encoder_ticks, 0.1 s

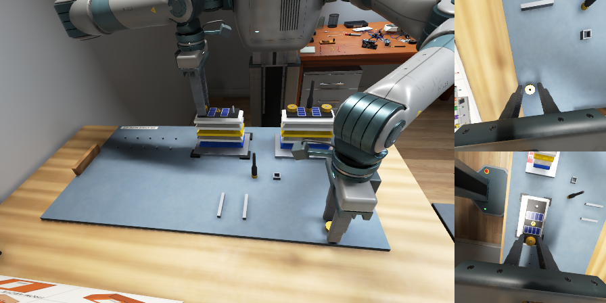R joints 89 47 -85 129 93 -94 -10, 470 -205 1012, 0 0 -100, 100 2 0, 33. L joints 83 17 -92 63 85 -83 -44, 748 121 887, 0 0 -100, -100 0 0, 40. Torso joints 734. Base. Camera 1049 -15 1344, -75 -17 -64, -15 98 -9
3064,2585,1084,3514,3101,979,1938,33,2988,2246,998,2759,3020,1108,1545,40,734,0,0,2048

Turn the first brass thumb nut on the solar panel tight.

3057,2584,1092,3515,3098,972,1497,33,2989,2246,998,2760,3020,1107,1546,40,734,0,0,2048
